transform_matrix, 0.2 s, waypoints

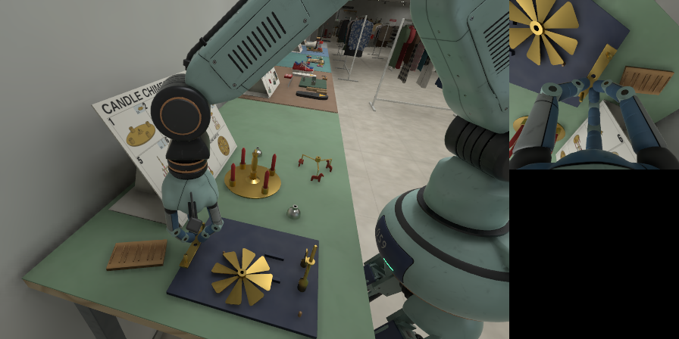R 526 73 59, 0 0 -100, 97 -24 0, 4, tips 0 -16 146, 5 4 147, -6 4 146. Base. Camera 440 390 423, -5 -84 -55, -100 1 8
matrix: 0.244 0.970 0.004 0.526 0.970 -0.244 -0.002 0.073 -0.001 0.004 -1.000 0.059; gripper: 0.004; thumb: 0.000 -0.016 0.146; index: 0.005 0.004 0.147; middle: -0.006 0.004 0.146
base: 0.000 0.000 0.000

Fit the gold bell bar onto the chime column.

matrix: 0.245 0.970 0.001 0.472 0.970 -0.245 -0.002 -0.077 -0.002 0.002 -1.000 0.109; gripper: 0.000; thumb: 0.000 -0.007 0.142; index: -0.006 -0.004 0.139; middle: 0.006 -0.003 0.139
